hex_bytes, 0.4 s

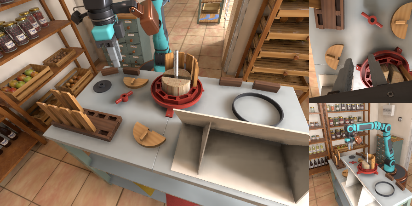R -150 256 437, 1 100 1, 3 -1 100, 28. Camera 508, -8 74 67, 99 10 0

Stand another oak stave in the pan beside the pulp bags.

BDD48A95880A8049F1BEF
